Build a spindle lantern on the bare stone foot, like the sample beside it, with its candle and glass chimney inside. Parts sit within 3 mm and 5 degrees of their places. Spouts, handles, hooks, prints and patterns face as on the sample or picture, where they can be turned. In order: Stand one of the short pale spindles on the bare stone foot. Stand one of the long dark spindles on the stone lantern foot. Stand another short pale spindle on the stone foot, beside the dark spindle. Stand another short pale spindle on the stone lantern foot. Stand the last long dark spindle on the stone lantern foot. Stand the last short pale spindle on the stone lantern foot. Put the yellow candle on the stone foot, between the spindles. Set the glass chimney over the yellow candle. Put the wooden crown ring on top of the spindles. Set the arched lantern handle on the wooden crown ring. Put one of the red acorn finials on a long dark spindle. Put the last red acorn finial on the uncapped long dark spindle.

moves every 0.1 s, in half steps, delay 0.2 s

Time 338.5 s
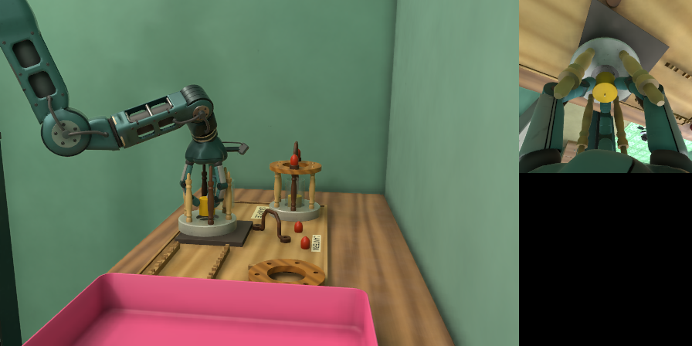C512 R466575520500600499479499402032t500475652i521512652m479512652e402530481

Ri491491495m509493495
Ri491491495m509493496
Ri491491495m509493496
Ri491491495m509493496
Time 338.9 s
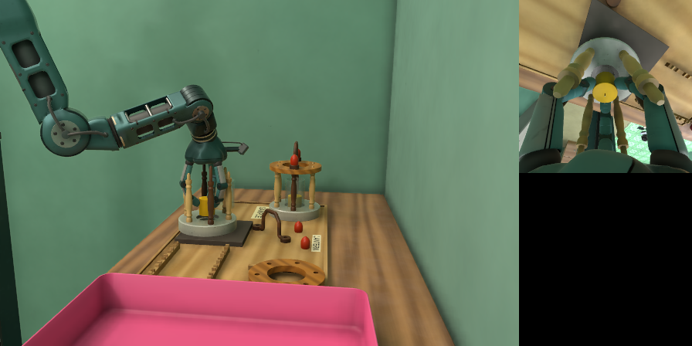C512 R466575520500600500479500402033t500475652i521512652m479512652e402530481

Ri491491495m509493496
Ri491491495m509493496
Ri491491495m509493496
Ri491491495m509493496
Ri491491495m509493496
R502506501502500501500i491491495m509493496
R502514501i491491495m509493496
R502516501502502501500i491491495m509493496
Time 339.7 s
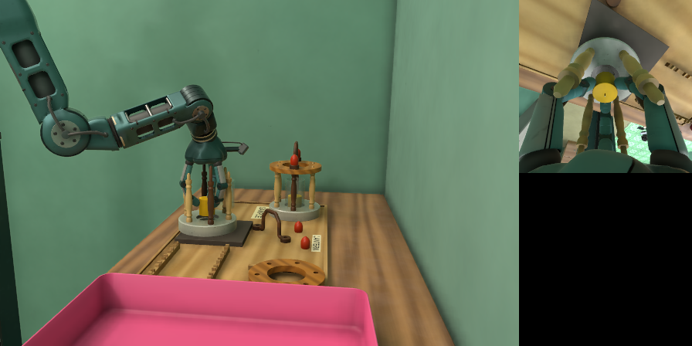C512 R466575520500600500479500402033t500475652i521512652m479512652e402530481

R502518501i491491495m509493496
R500518500i491491495m509493496
R500516500i491491495m509493496
R500512500t500510496i490490495m510492495
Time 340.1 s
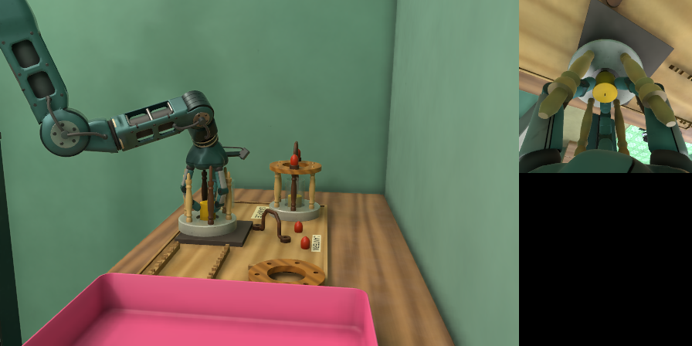C512 R467579520500600501478501402033t500475652i521512652m479512652e402530481

R500510500t500511496i489489495m512491494
Rt500512496i487488494m514490493
Rt500513495i487488493m514489492
Ri487488494m514489493
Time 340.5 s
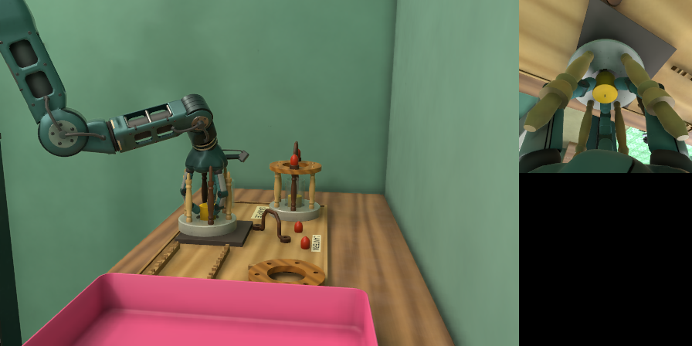C512 R467580520500600501478501402032t500475651i521512651m479512652e401530481

R500500500i487488494m514489493
R500490500i487488494m514489493
R502482501t500511496i488489494m512490494
R502476501t500509497i491491496m508493496
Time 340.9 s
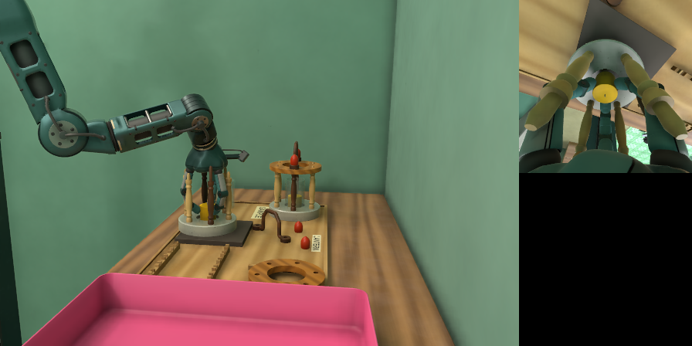C512 R467579520500600501478501402032t500475652i521512652m479512652e401530481

R498482499i491491496m508493496
R498492499i491491496m508493496
Ri491491495m509493496
Ri491491495m509492496
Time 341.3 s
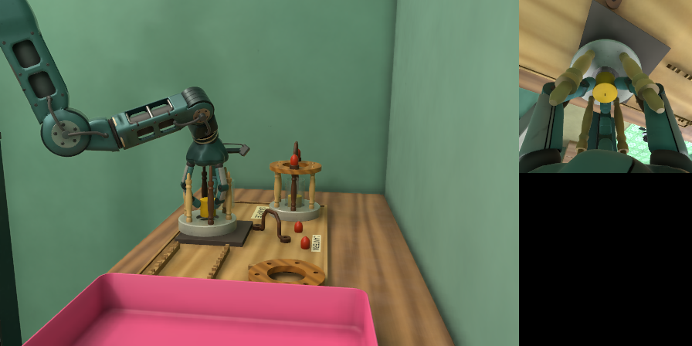C512 R467575520500600501478501402033t500475652i521512652m479512652e402530481

Ri491491495m509493496
Ri491491495m509492496
Ri491491495m509492496
Ri491491495m509492496
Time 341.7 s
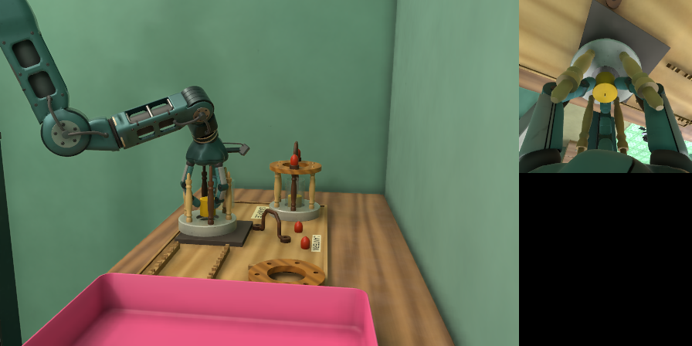C512 R467576520500600501478501402033t500475652i521512652m479512652e402530481

Ri491491496m509492496
Ri491491496m509492496
Ri491491496m509492496
Rt500510496i491490495m508492496
Ri491490495m508492496
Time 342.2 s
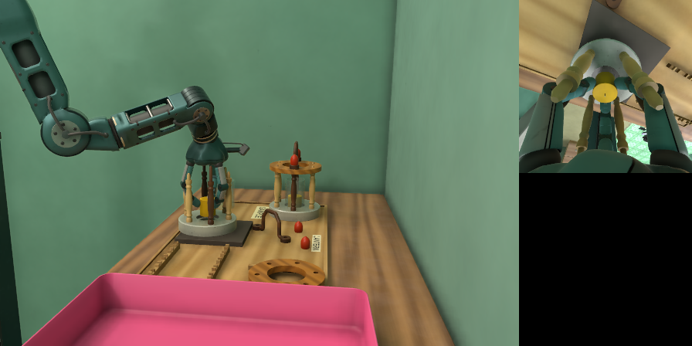C512 R467575520500600501478501402033t500475652i521512652m479512652e402530481

R500504500i491490495m508492496
R500512500i491490495m509492495
R498516499i491490495m509492495
R498516499i491490496m508492496
R500516500i491490495m508492496
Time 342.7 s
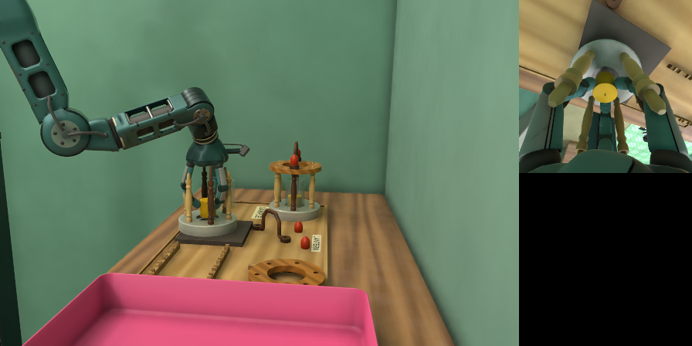C512 R467577520500600501478501402033t500475652i521512652m479512652e402530481

R500516500i491490495m508492496
R500510500i491490495m508492496
Ri491490495m508492496
Ri491490495m508492496
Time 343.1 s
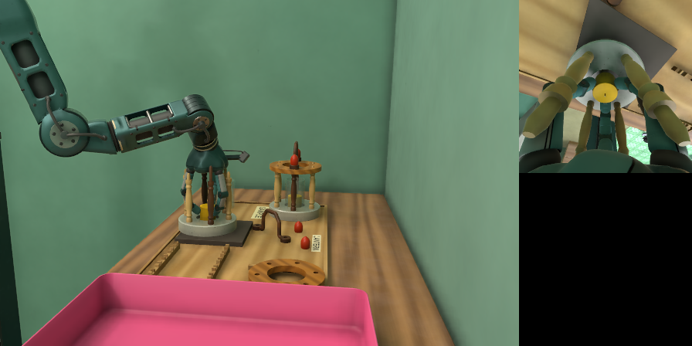C512 R467581520500600501478501402033t500475652i521512652m479512652e401530481

Ri491490495m508492496
Rt500509497i493492496m507493497
Rt500504499i497497499m503497499
Rt500499500i501500500m499500500
Rt500499500
Rt500498500i501501500m499501500
R500500500t500498500i502501500m498501500
Rt500496500i504503500m496502500
Rt500495500i506503500m495503500
hold
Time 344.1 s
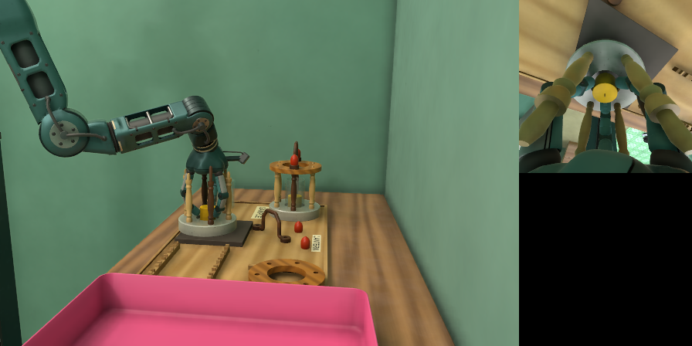C512 R467581520500600501478501402038t500472652i523513653m477513652e401530481

Rt500498500
hold
hold
R500484500
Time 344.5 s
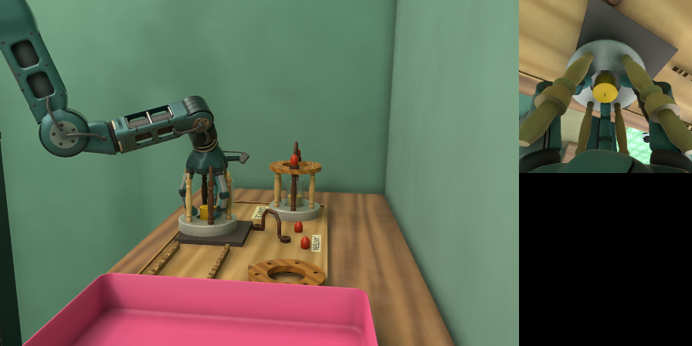C512 R467581520500600501478501402048t500467652i528516653m472516652e401530481

R500464500
R501440498
R501422498
R500414500
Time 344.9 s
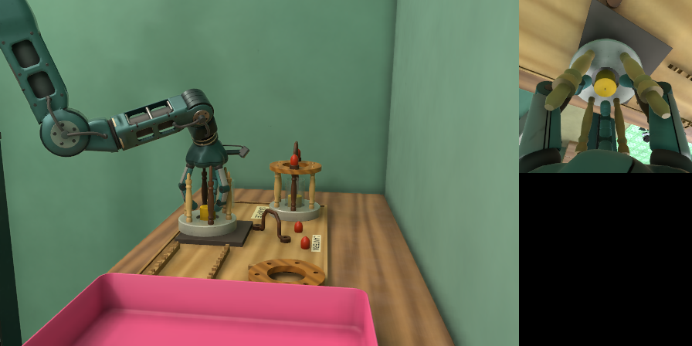C512 R467573520500600501478501402049t500467652i529516653m472516652e402530481

R501414504t500497500i502501500m497502500
R504418518t500492500i507504500m493504500
R509424536
R512444565500502500500m495503500
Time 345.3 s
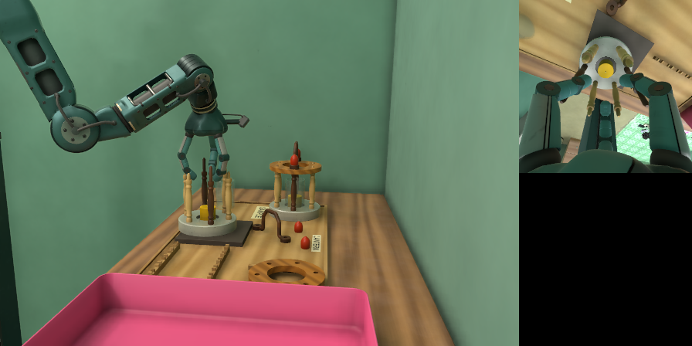C512 R467554522500600501478501402054t500464652i530518653m470518652e408527484

R512466590
R509488601500502500500
R506508603500504500500
R505524600
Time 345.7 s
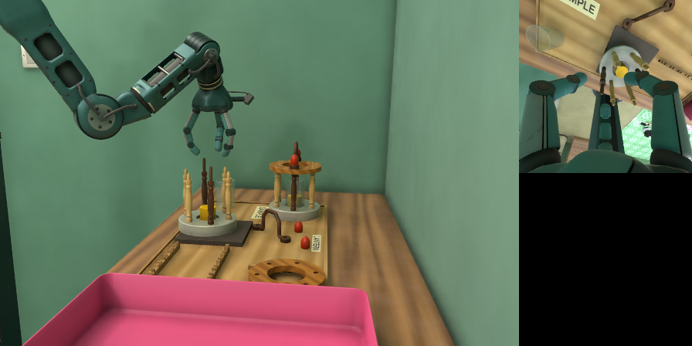C512 R470546540500600501477501403065t500459652i535520653m465520652e416521494

R505534599500502500500
R506546595501502498500
R506556588
R506564574502504499500
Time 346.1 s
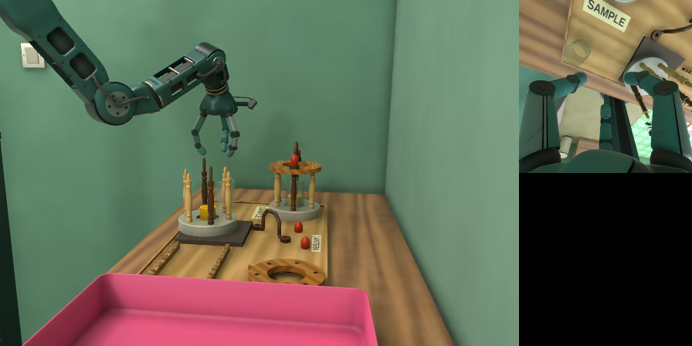C512 R471553561499600500475500403065t500459652i535520653m465520652e418516505

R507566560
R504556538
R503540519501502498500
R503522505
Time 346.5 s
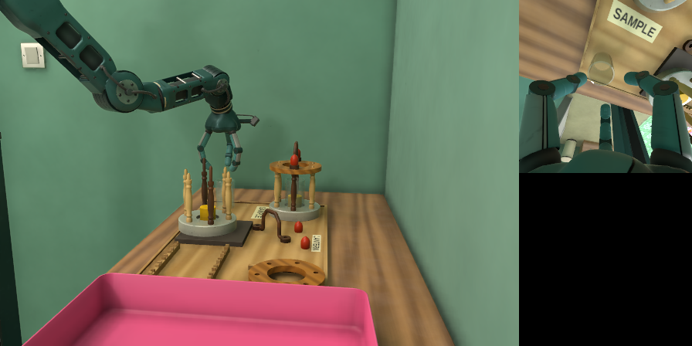C512 R472566575499600500473500404065t500459652i535520653m465520652e420510513

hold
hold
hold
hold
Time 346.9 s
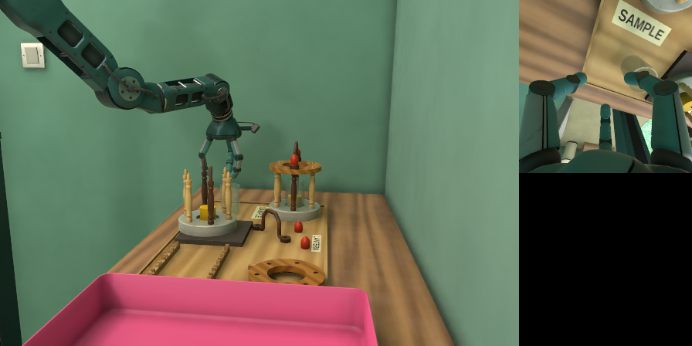C512 R473569576500600500472500404065t500459652i535520653m465520652e420510513

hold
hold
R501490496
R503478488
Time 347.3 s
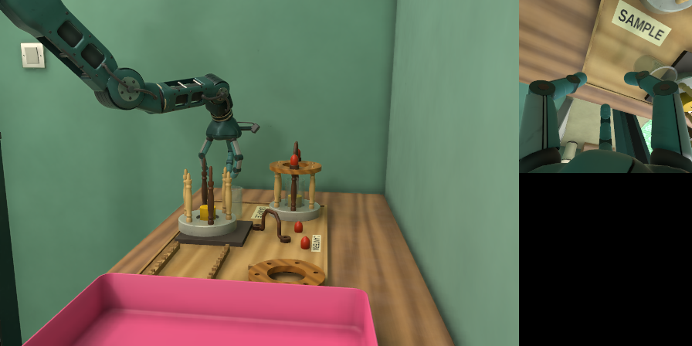C512 R473569576500600500472500404065t500459652i535520653m465520652e420510513

R510474471
R516480455
R516500446
R516518448
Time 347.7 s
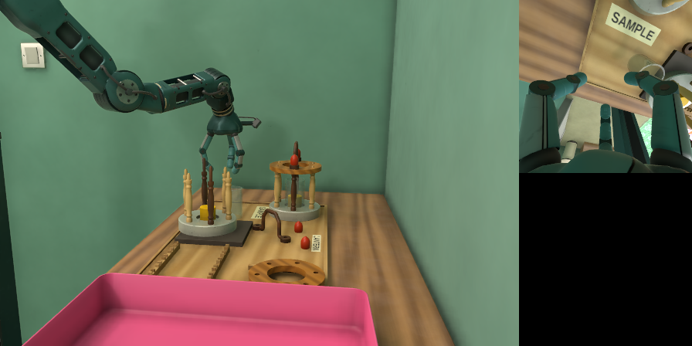C512 R475564570500600500472500404065t500459652i535520653m465520652e420512510

R512528464500500500500
R506524483
R502514494
hold
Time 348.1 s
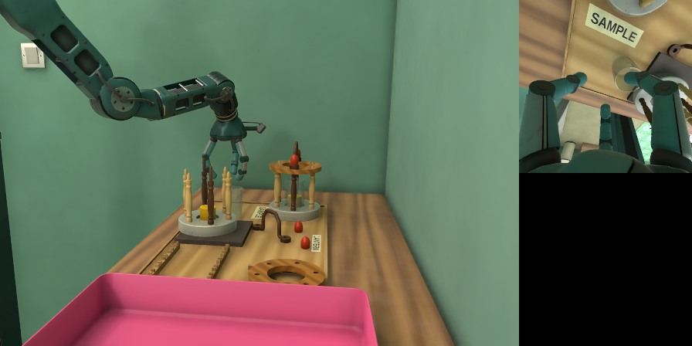C512 R477569562500600500472501404065t500459652i535520653m465520652e419515505

R500500500
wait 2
R501488496
R502478492
R507474481
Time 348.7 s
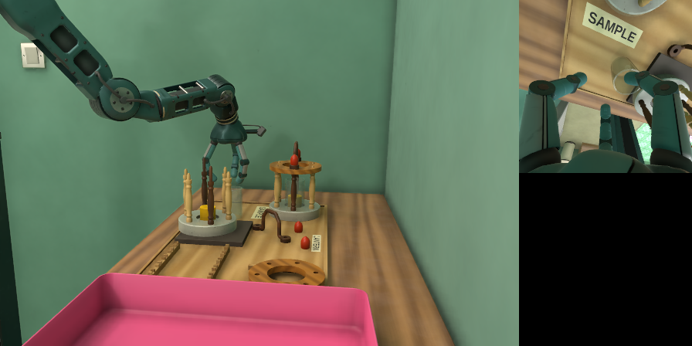C512 R477568561500600500472500404065t500459652i535520653m465520652e419515505

R510478470
R510496463
R510516463499500502500
R507526475
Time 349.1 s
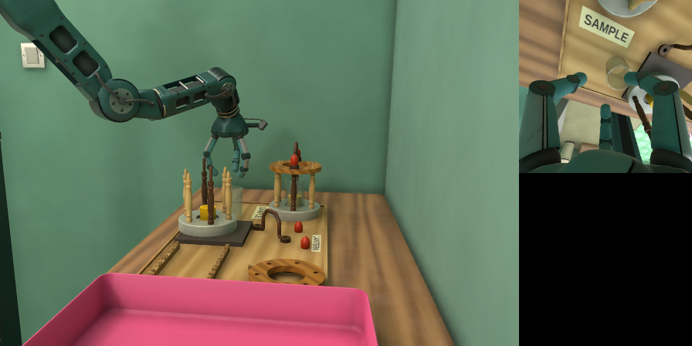C512 R479564557501600500472501404065t500459652i535520653m465520652e420516502

R503522488
R501514496
hold
hold
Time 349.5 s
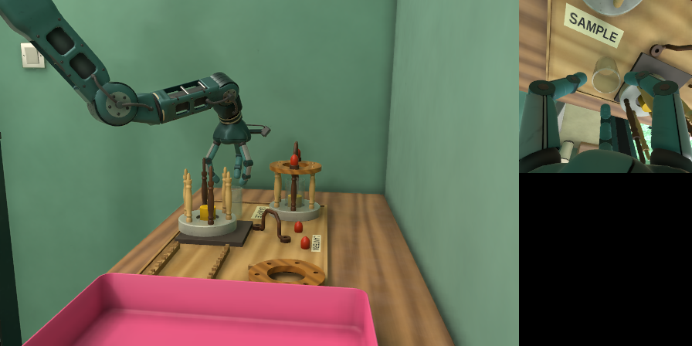C512 R480569552500600500472500404065t500459652i535520653m465520652e419517500

hold
hold
R500508500
R500518500
R500526500
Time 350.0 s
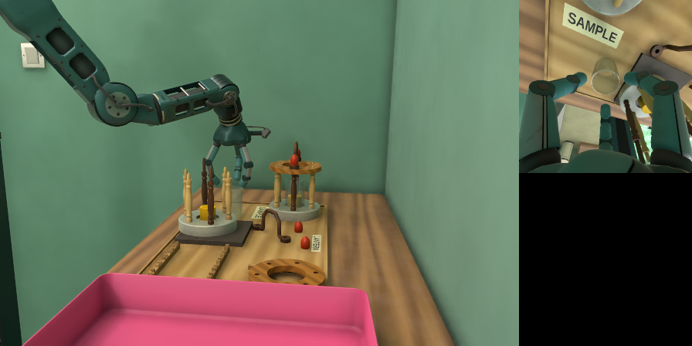C512 R480570552500600500472500404065t500459652i535520653m465520652e419517500

R500528500
R500526500
R500520500501500498500
R500510500
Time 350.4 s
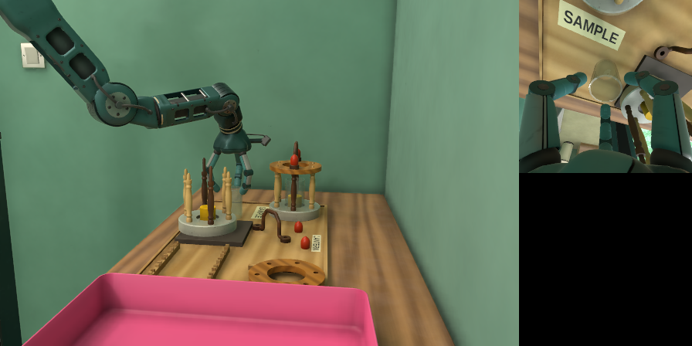C512 R480576552500600500472500404065t500459652i535520653m465520652e419517500

hold
hold
Rt500503500i497498500m502499500
Rt500505500i495497500m504498500
hold
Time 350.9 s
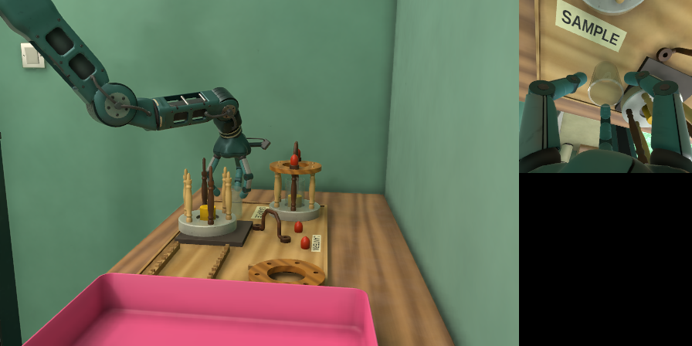C512 R480577552500600500472500404064t500460652i535520653m465520652e419517499

Rt500505500i495497500m504498500
Rt500505500i495497500m504498500
Rt500505500i495497500m504498500
Rt500499500i499500500m504498500
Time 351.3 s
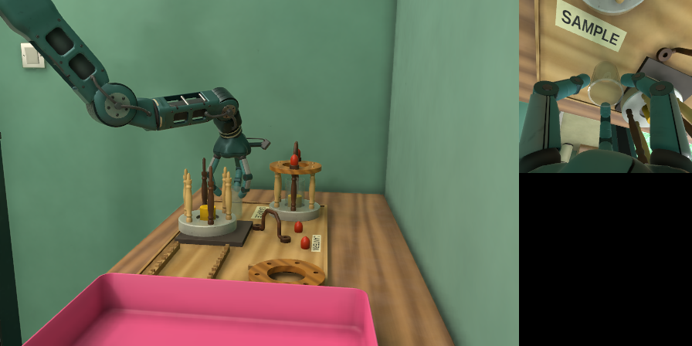C512 R480577552500600500472500404052t500466652i530517653m469518652e419517499

Rt500502500i497498499m502499500
Rt500506498i491495497m507496498
Rt500512497i486492495m511493496
Rt500512496i485491494m514492495
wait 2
R500484500
R501464498
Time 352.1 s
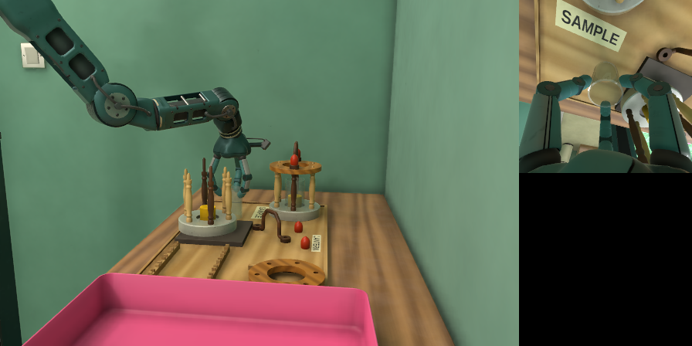C512 R480577552500600500472500404048t500468652i528516652m471516652e419518499

R503438497
R505418495
R505404489
R501402482
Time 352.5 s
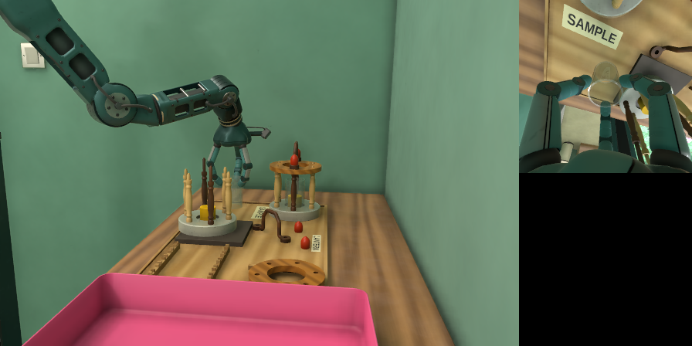C512 R481564551501600501472501404048t500468652i528516652m471517652e420517500

R495402470
R490406458
R486418445
R478430432
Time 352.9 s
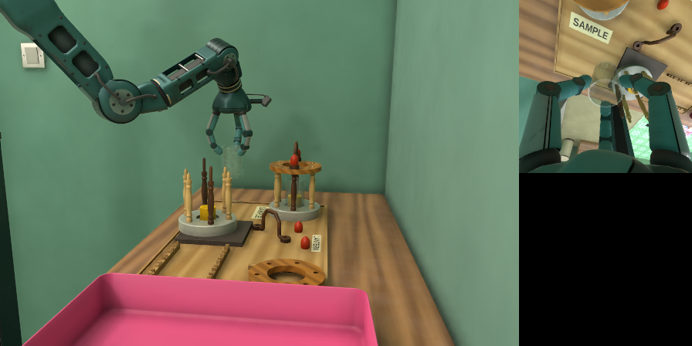C512 R480543545501600501472501404048t500468652i528516652m471516652e423515499

R467454419
R460480415
R458508425
R461530444
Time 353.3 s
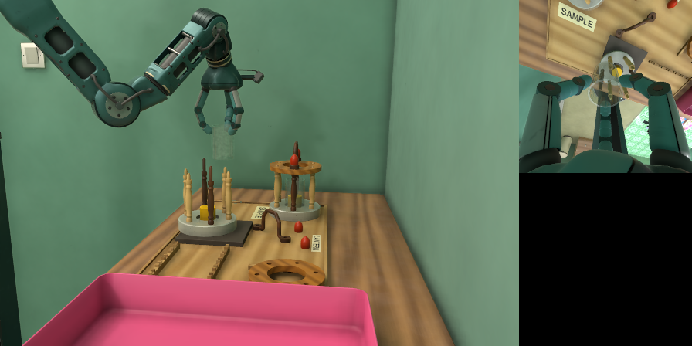C512 R473533529501600501472501404048t500468652i528516652m471516652e422519492

R475546469
R488556489
R497568497
R498576499
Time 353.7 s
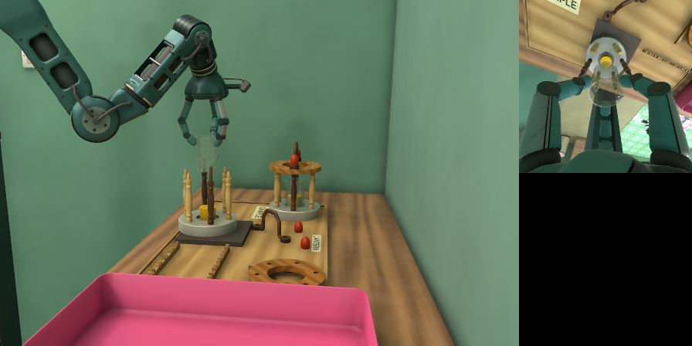C512 R467542521501600501472501404048t500468652i528516652m471516652e413525486

R500574500
R500564500
R500550500
R500538500
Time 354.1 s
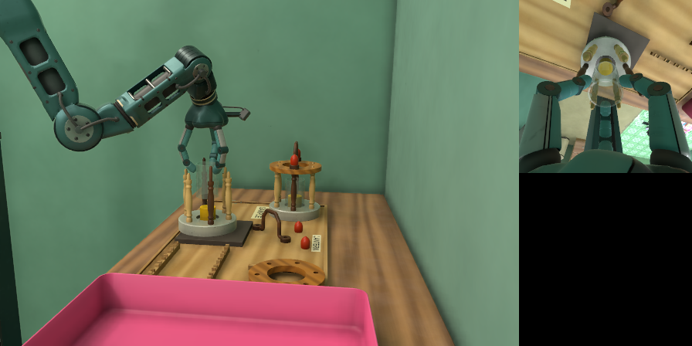C512 R467558521500600500472500404048t500468652i528516652m471516652e406528483

R500518500500500500500
hold
R500500500
hold
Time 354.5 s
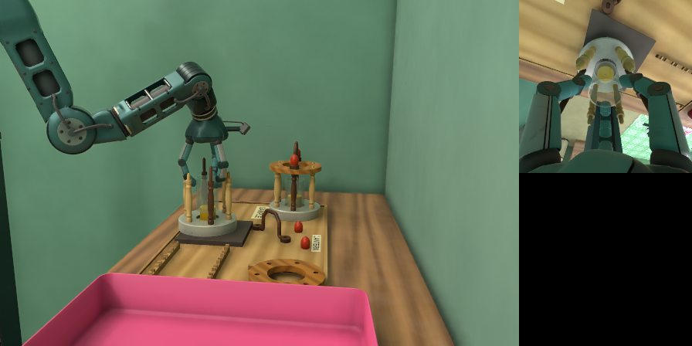C512 R467563521500600500472500404048t500468652i528516652m471516652e404529482

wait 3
R498504501497500497500
R496512501494500492500
R495516503494500492500
R496516501496500493500
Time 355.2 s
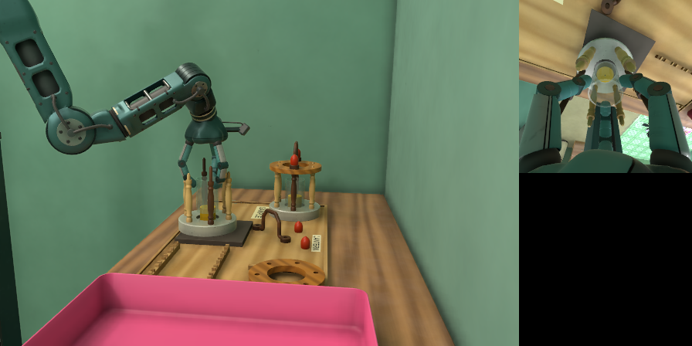C512 R467564521503600498472499404048t500468652i528516652m471516652e403530482

R498512501497500495500
R499508502i487491495m513491495
R498504501
R495502503
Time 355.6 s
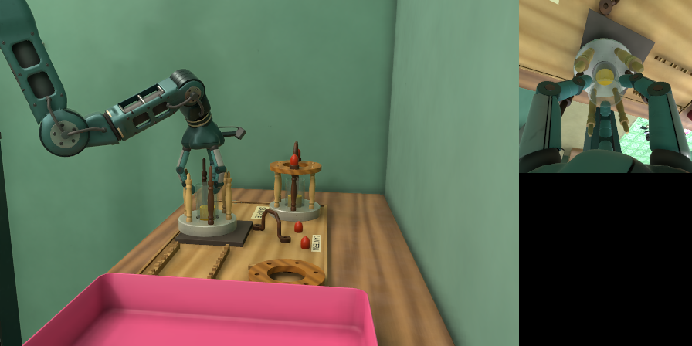C512 R466567521506600495472497404048t500468652i528516652m471516652e400530482

R495500505
R495500503
R498502499501500502500i487491495m513491495
R502506499503500505500i487491495m513491495
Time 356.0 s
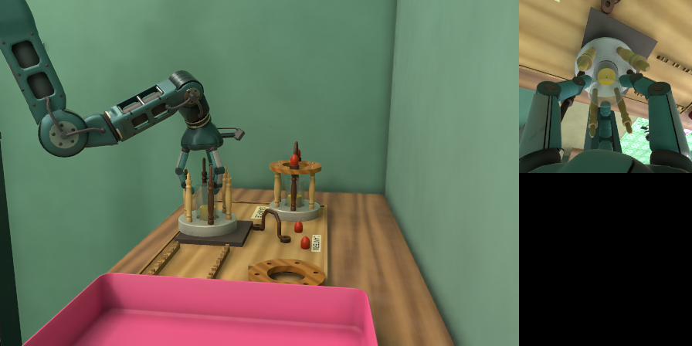C512 R465568522506600495472497404048t500468652i528516652m472516652e399530482

R505506495504500507500i487491495m513491495
R508506494506500508500i487491495m513491495
R508504494505500505500i487491495m513491495
R505502497503500505500i487491495m513491495
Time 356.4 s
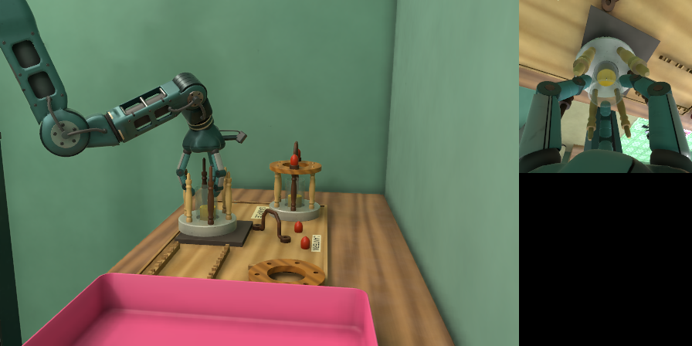C512 R466569521502600498472499404048t500468652i528516652m472516652e401530482

R501500498i487491495m513491495
Ri487491495m513491495
R500500500i487491495m513491495
Ri487491495m513491495
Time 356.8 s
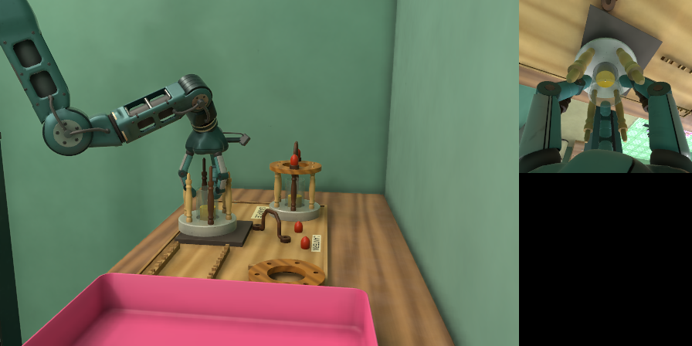C512 R467569521500600500472500404048t500468652i528516652m472516652e402530482

Rt500508497i490493496m510493496
Rt500503499i497498499m503498499
R500498500t500499500i501500500m499500500
Rt500499500i501501500m499501500
Rt500498500i501501500m498501500
Rt500498500i502501500m498501500
Rt500495500i505503500m495503500
